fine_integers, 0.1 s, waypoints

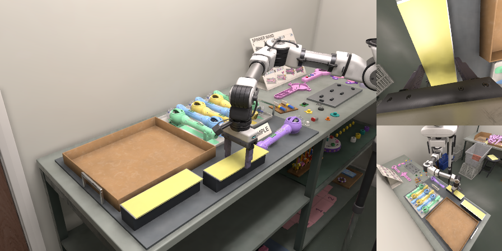R 674 321 70, 0 -1 -100, 85 -53 0, 75. Base. Camera 579 1234 663, 25 -85 -46, -96 -28 0
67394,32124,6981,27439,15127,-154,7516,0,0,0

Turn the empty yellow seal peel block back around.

67389,32104,10673,27380,15253,-174,6176,-6,20,3
